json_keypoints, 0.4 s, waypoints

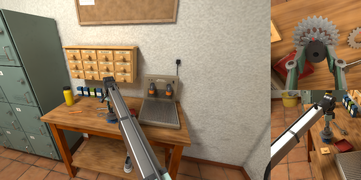R 733 534 112, 0 0 -100, 22 98 0, 38. Base. Camera 45 190 606, 89 20 -41, 22 -98 0
{"arm": {"points": [732.5, 534.0, 232.5, 726.4, 505.1, 112.6, 739.0, 562.2, 112.4]}, "base": [0.0, 0.0, 0.000]}

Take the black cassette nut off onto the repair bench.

{"arm": {"points": [724.4, 547.5, 242.5, 719.3, 523.3, 122.5, 729.8, 571.2, 122.4]}, "base": [-0.6, 0.1, 0.000]}
